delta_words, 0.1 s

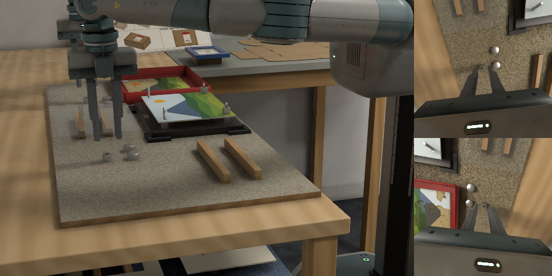R -324 379 1658, 1 100 0, -97 1 -26, 31. L -202 380 1204, 1 100 1, 97 -1 26, 31. Base. Camera 452, 0 31 95, 100 1 0

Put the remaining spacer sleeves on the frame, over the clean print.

R left 4 down 18 tipleft 1 L left 3 down 17 near 3 tipleft 1 B500500500
